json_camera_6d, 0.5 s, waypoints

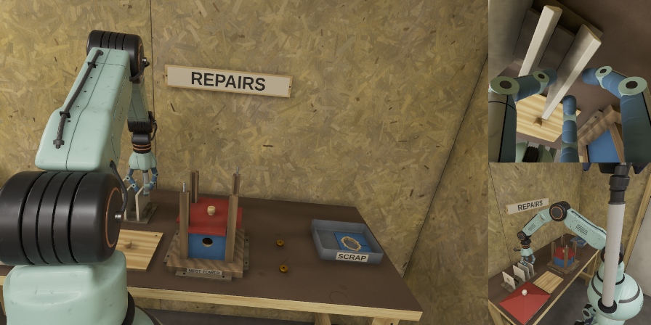R -362 96 1030, -9 92 38, 100 10 1, 34, tips 0 -25 147, 22 12 146, -22 13 147. Base. Camera 610, 9 -92 -37
{"arm": {"position": [-0.362, 0.096, 1.030], "rotation": [0.032, -0.378, 0.925, 0.995, 0.096, 0.005], "gripper": 0.034, "thumb": [0.000, -0.025, 0.147], "index": [0.022, 0.012, 0.146], "middle": [-0.022, 0.013, 0.147]}, "base": [0.000, 0.000, 0.000]}

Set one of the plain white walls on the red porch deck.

{"arm": {"position": [-0.362, 0.096, 1.030], "rotation": [0.032, -0.379, 0.925, 0.995, 0.097, 0.005], "gripper": 0.022, "thumb": [0.000, -0.017, 0.147], "index": [0.017, 0.010, 0.146], "middle": [-0.016, 0.009, 0.147]}, "base": [0.000, 0.000, 0.000]}
